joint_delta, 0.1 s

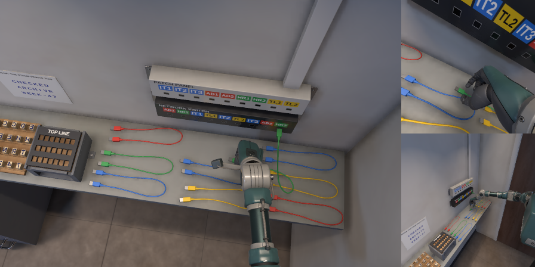R joints 43 54 -46 74 64 -48 18, 641 -354 924, 1 18 -98, 100 -7 -1, 11, tips 15 28 125, 15 66 126, 6 44 74, -10 41 66, -22 39 59. Torso joints 790. Base. Camera 245 -295 2076, 38 5 -93, 14 -99 0

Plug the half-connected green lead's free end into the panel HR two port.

R499475496458484519497503t500498500i500502500m500500500r500500500l500500500 B500500500
